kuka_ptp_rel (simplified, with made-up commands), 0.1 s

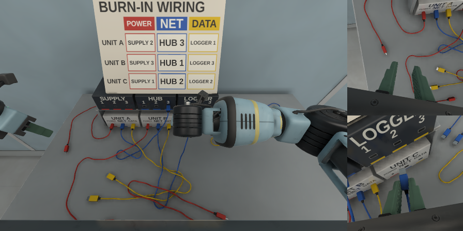R joints 94 20 -88 111 36 -102 103, 510 -69 121, 61 -17 -78, -29 -96 -1, 14. L joints 103 86 -75 127 87 -78 21, 414 383 203, 30 -10 -95, -34 -94 0, 28. Torso joints 453. Base. Head 0 48. Camera 164 0 546, 67 0 -74, 0 -100 0

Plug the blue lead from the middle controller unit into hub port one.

R: PTP_REL {A1 1.30, A2 -0.25, A3 1.02, A4 0.80, A5 1.57, A6 -0.49, A7 -1.06}
R: GRIP(0.3)
L: PTP_REL {A1 -0.05, A2 -0.01, A3 -0.05, A4 -0.04, A5 -0.03, A6 0.05, A7 -0.03}
